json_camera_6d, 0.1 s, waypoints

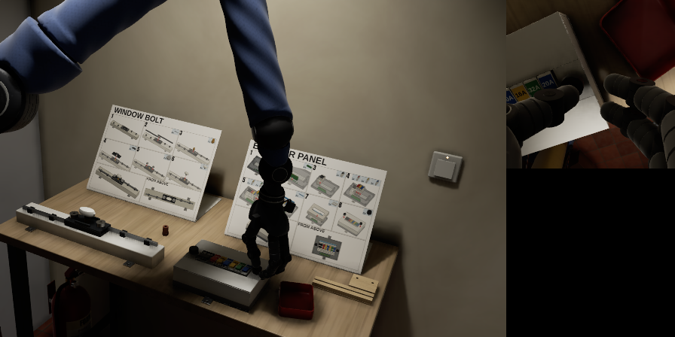R 23 237 1287, -10 90 41, 65 38 -66, 22, tips 0 -23 176, 15 22 178, -15 21 178. Base. Camera 829, 9 -91 -40
{"arm": {"position": [0.023, 0.237, 1.287], "rotation": [0.752, -0.200, 0.627, 0.650, 0.377, -0.659], "gripper": 0.022, "thumb": [0.000, -0.023, 0.176], "index": [0.015, 0.022, 0.178], "middle": [-0.015, 0.021, 0.178]}, "base": [0.000, 0.000, 0.000]}

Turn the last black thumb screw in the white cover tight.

{"arm": {"position": [0.017, 0.243, 1.286], "rotation": [0.963, -0.026, 0.270, 0.256, 0.420, -0.871], "gripper": 0.023, "thumb": [0.000, -0.025, 0.179], "index": [0.015, 0.022, 0.178], "middle": [-0.015, 0.021, 0.179]}, "base": [0.000, 0.000, -0.001]}
